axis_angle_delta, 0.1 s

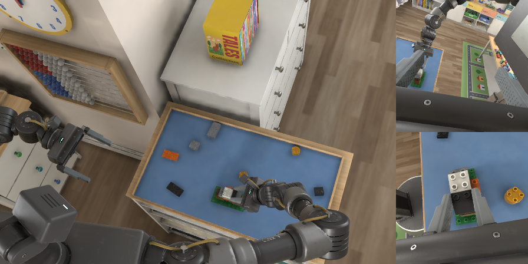R 412 -294 103, 13 68 -72, 98 -19 0, 31. L 347 57 527, -27 -92 -28, -96 24 11, 110. Camera -5 -452 1615, 38 20 -90, 16 -98 -15

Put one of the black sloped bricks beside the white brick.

right position: 0.0 0.0 0.0; rotation: -0.66 0.68 -0.32 0.1; gripper: 4.6
left position: 0.0 0.0 0.0; rotation: -0.19 0.05 -0.98 0.1
